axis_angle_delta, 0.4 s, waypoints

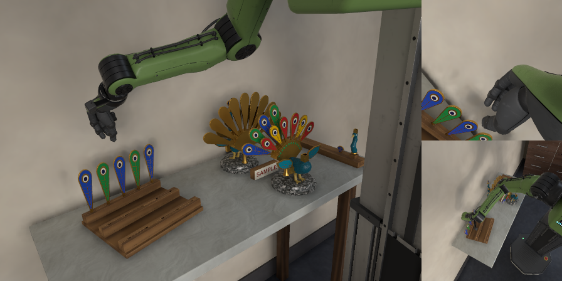R 369 -544 1025, -12 -27 -96, 53 -83 17, 17, tips 15 31 125, 23 63 125, 6 63 126, -10 40 66. Base. Camera 338 324 1317, -25 -89 -37, -95 30 -6

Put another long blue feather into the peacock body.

position: -1.2 -3.1 -8.1; rotation: 0.88 -0.23 -0.42 5.6; gripper: 1.7; thumb: 0.0 0.0 0.0; index: 0.0 0.0 0.0; middle: 0.0 0.0 0.0; ring: 0.0 0.0 0.0
base: 0.0 0.0 0.0
